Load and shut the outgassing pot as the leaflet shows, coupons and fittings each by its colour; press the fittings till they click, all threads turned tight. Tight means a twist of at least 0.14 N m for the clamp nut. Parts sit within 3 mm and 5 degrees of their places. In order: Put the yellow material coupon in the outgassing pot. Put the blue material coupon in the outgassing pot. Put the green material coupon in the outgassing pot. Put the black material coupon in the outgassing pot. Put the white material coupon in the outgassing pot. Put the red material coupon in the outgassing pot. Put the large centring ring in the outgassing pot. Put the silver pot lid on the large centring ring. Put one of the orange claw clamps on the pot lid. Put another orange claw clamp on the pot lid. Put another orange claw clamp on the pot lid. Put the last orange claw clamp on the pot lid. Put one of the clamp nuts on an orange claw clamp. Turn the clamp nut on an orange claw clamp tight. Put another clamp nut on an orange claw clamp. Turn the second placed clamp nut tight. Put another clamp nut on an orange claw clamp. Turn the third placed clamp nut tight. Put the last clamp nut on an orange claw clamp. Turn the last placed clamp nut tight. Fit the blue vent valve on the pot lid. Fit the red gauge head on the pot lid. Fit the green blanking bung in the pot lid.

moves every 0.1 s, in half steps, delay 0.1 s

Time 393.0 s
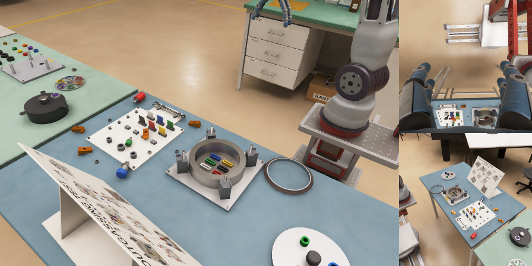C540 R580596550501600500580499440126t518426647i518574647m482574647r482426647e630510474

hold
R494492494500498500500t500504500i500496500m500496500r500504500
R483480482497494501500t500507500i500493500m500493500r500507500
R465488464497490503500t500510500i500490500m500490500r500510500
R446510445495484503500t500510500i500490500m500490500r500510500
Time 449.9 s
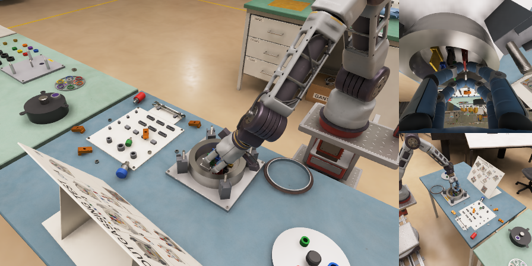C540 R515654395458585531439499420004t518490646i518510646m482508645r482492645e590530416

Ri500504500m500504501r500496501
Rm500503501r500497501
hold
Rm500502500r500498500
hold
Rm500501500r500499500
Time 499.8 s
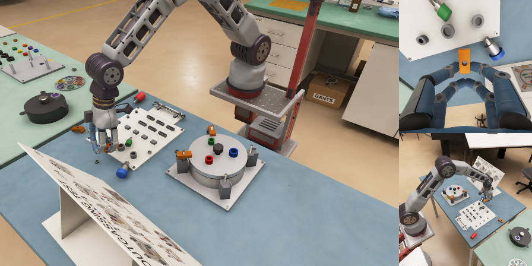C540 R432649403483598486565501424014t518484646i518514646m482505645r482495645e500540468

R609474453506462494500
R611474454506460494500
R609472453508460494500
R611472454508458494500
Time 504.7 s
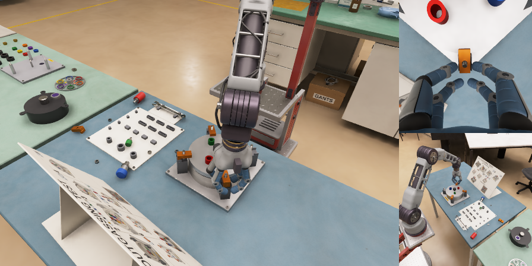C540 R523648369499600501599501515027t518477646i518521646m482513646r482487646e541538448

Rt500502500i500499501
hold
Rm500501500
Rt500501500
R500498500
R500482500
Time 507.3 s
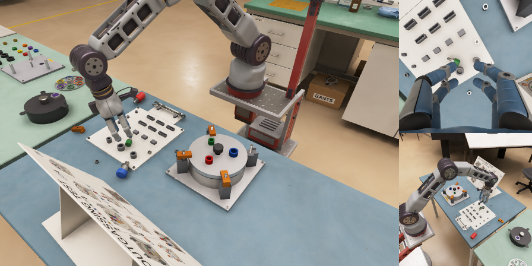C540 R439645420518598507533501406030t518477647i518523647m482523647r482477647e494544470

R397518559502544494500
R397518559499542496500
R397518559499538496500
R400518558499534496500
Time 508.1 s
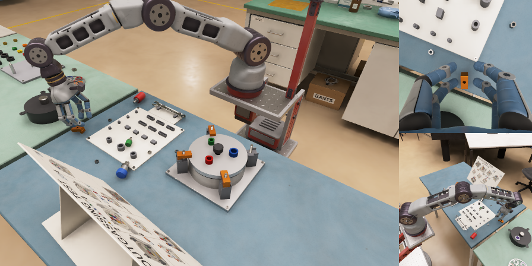C540 R398654444527596495477501403030t518477647i518523647m482523647r482477647e466572483

R495512503
hold
hold
R500510500
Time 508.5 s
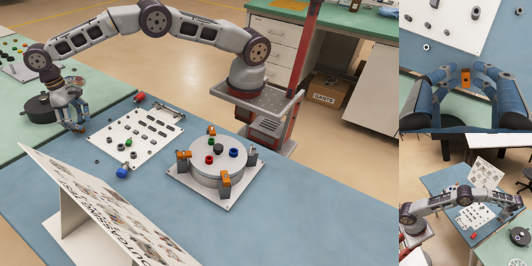C540 R395658445527596494474501403030t518477647i518523647m482523647r482477647e464576483

R499520502
R499524502
R500520500
R500516500
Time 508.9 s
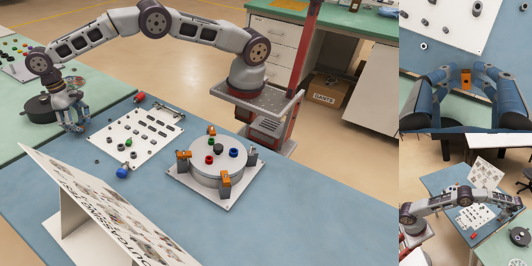C540 R395661446527596494474501403030t518477647i518523647m482523647r482477647e463577483

R500512500
hold
hold
Rt500502500i500498500m500498500r500502500
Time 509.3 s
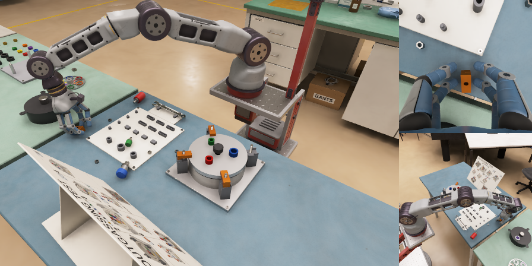C540 R395664446527596494474501403030t518477647i518523647m482523647r482477647e463578483

Rt500505500i500494500m500495500r500505500
Rt500505500r500505500
Rt500505500i500494500m500495500r500505500
Rt500501500i500498500m500499500r500501500
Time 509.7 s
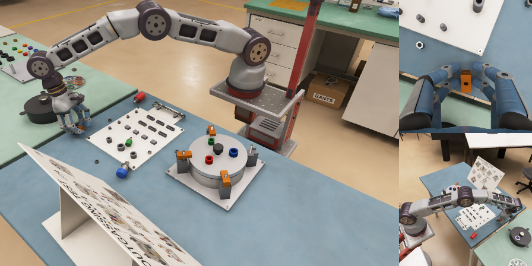C540 R395664446527596494474501403022t518481647i518519647m482519647r482481647e463578483

Rt500509497i500487495m500487495r500513495
Rt500517492i500475488m500474488r500526488
Rt500523489i500468482m500466482r500534482
Rt500514493i500480489m500470484r500530484
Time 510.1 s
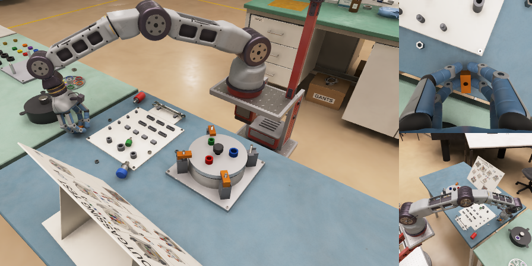C540 R395664446527596494474501403000t518491644i518506642m482515646r482485646e463578483

Rt500506497i500491496m500478490r500522490
Rt500499500i500501500m500488495r500512495
Rt500492503i500510504m500497500r500503500
Rm500497499r500503499
Rt500497501i500505502m500493498r500507498
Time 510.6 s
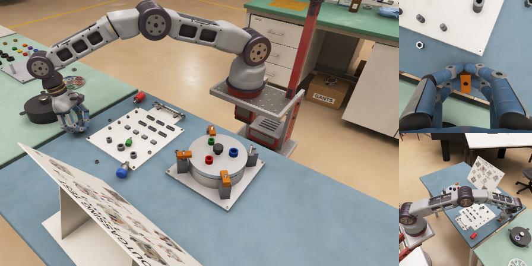C540 R395664446527596494474501403004t518488645i518508643m482516646r482484646e463578483

Rt500506497i500492496m500484494r500516494
Rt500514493i500481490m500476488r500524488
R503496499t500514493i500480489m500473486r500527486
R509478497t500509496i500487493m500474487r500526487
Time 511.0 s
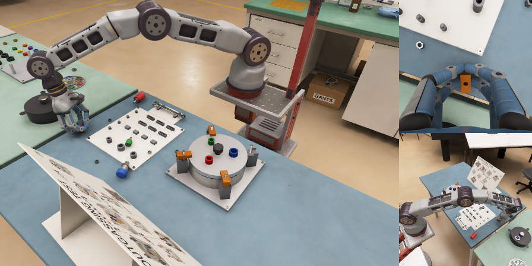C540 R395664446527596494474501403000t518492642i518504641m482515646r482485646e463578483

R521460494500498500500t500502499i500497499m500483493r500517493
R553456485499496502500t500495502i500506503m500493498r500507498
R588464475501494504500t500492503i500510504m500497499r500503499
R610468470503494505500
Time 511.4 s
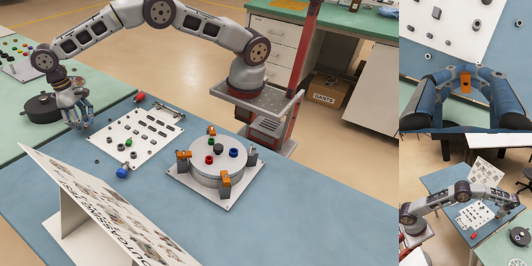C540 R404656443526596494476501403000t518490643i518506642m482516646r482484646e467569483

R615476468503494505500t500503499i500497499m500487495r500513495
R617476468501492504500t500513494i500483492m500476489r500524489
R617476470501492504500t500521489i500472483m500466480r500534480
R617476470501492504500t500515492i500479487m500468482r500532482
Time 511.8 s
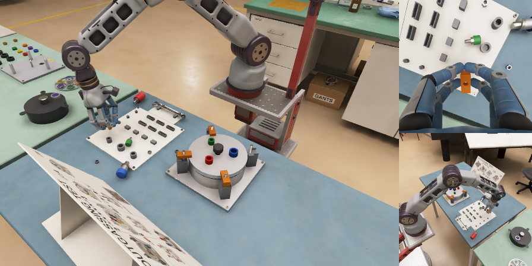C540 R429651437522598497481501402000t518492642i518504641m482515646r482485646e484546480

R617476468503490505500t500507496i500490494m500476488r500524488
R617476468503490505500t500499500i500499500m500485494r500515494
R617476468500490506500t500493503i500509504m500495499r500505499
R617476468500490506500t500492503i500511504m500497499r500503499
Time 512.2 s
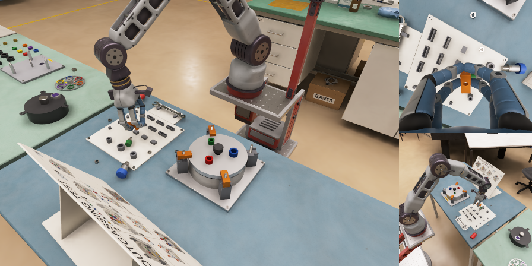C540 R455646430517599499488501401000t518491642i518504641m482515646r482485646e502532479

R617476468502488507500i500509503
R617478470500488506500t500505498i500494497m500485494r500515494
R617478470500490506500t500516493i500478489m500473487r500527487
R617476470500490506500t500525487i500467479m500461476r500539476
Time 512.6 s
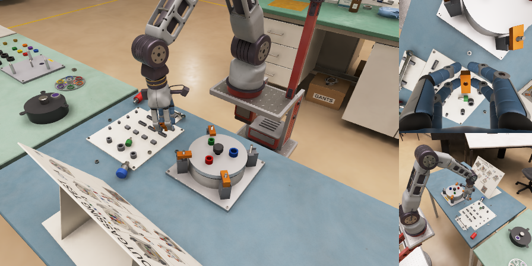C540 R480641424511599501497501400004t518488644i518509643m482516646r482485646e520523480

R617476468501490504500t500518489i500475484
R617476468501490504500t500511493i500485491m500470483r500531483
R615478468500490506500t500504497i500494497m500478490r500522490
R617478470498492506500t500497501i500503502m500488495r500512495
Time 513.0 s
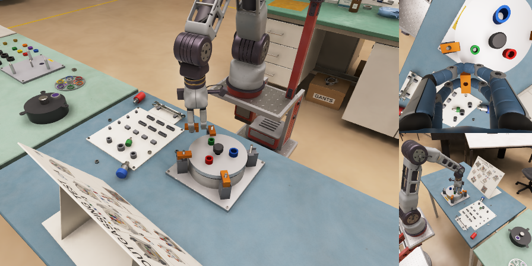C540 R506636417506600502504502400000t518492642i518503640m482515646r482485646e535517482

R617478470499492504500t500491503i500513505m500497499r500503499
R617478468501492504500m500497499
R615484468501492503500t500498501i500503501m500491497r500509497
R608502470499494502500t500513495i500483492m500477490r500523490
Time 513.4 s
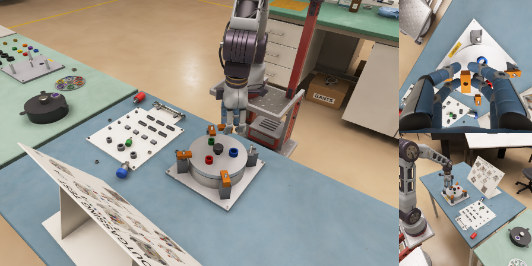C540 R531632411501600502510502401013t518484645i518513645m482516646r482484646e547515485

R596522474499494502500t500524488i500467480m500463478r500537478
R562542482499496502500t500525485i500467477m500458471r500542471
R528548492t500516490i500478485m500462476r500538476
R507532498t500510494i500487492m500470484r500530484
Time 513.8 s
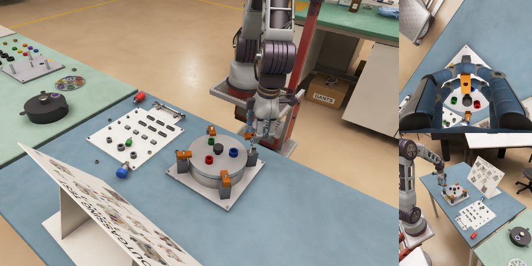C540 R548637406498600502514502401000t518493642i518502640m482515645r482485645e553516480

Rt500503498i500496498m500479491r500521491
Rt500496501i500505502m500488496r500512496
Rt500490503i500513505m500497499r500503499
R500502500m500497499
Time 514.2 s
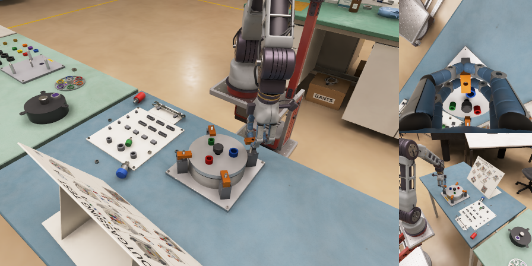C540 R549640406499600502514502401000t518490642i518505641m482515646r482485646e553517477

R499506502502498494500t500499500i500503501m500490496r500510496
R497512501504496489500t500515493i500481490m500474487r500526487
R498514499t500527486i500465478m500460475r500540475
R501514498t500525486i500467477m500457471r500543471
